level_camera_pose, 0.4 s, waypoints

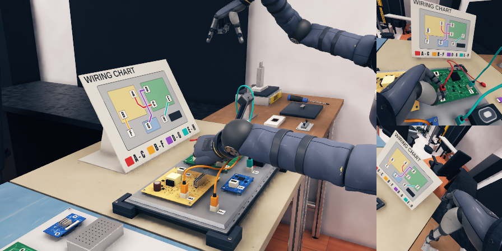R 127 85 1246, 0 100 0, -96 0 28, 72, tips 15 -12 123, 15 106 124, 6 44 74, -10 40 67, -22 40 60. L 79 354 831, 34 68 65, 89 0 -46, 4, tips 16 -33 124, 16 -58 125, 7 -45 62, -10 -43 56, -22 -42 51. Camera 425, 0 31 95, 100 0 0
R532521561500600500404500528072t500500500i500500500m500500500r500500500l500500500 L520589458534568565589500454004t500500500i500500500m500500500r500500500l500500500

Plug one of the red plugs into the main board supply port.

R535531555502600505406500533052t500514501i500487501 L520590458534568565589500454003t500501500i500499500l501501500
